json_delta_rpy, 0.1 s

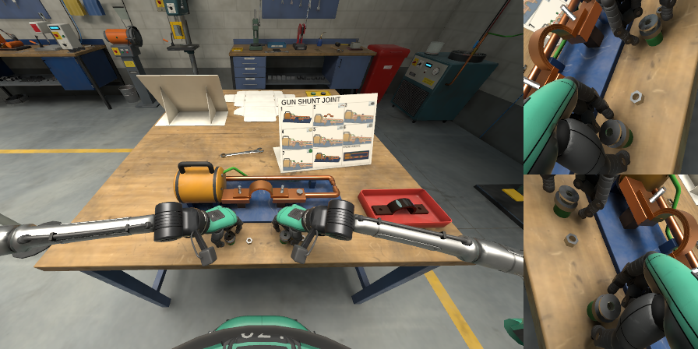R 350 -71 18, -1 0 -100, 71 70 -1, 27, tips 15 17 124, 15 76 125, 6 44 74, -10 40 66, -22 39 59. L 345 96 18, -1 -2 -100, -71 70 -1, 27, tips 15 -18 124, 15 -77 125, 6 -44 75, -10 -40 66, -21 -39 60. Base. Head 0 42. Camera 103 0 521, 71 0 -70, 0 -100 0

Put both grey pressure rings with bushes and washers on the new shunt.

{"right": {"grip": 0.28, "thumb": {"thumb_x": -0.1, "thumb_y": 2.6, "thumb_z": 0.0}, "index": {"index_x": 0.0, "index_y": -2.0, "index_z": 0.0}}, "left": {"grip": 0.28, "thumb": {"thumb_x": -0.1, "thumb_y": -2.4, "thumb_z": 0.2}, "index": {"index_x": 0.0, "index_y": 2.0, "index_z": 0.0}, "ring": {"ring_x": 1.2, "ring_y": 0.0, "ring_z": 0.0}}}
